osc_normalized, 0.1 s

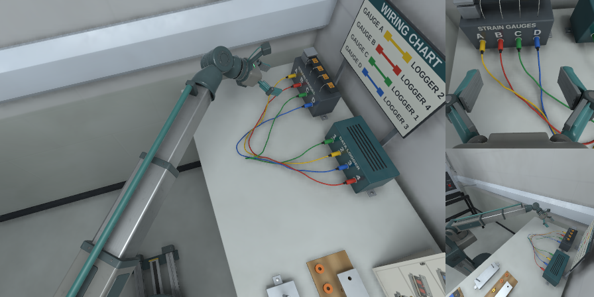R 678 -743 164, -3 -82 -57, -100 3 0, 96. Base. Camera 159 -438 804, 45 -10 -89, -28 -96 -4

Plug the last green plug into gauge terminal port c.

done
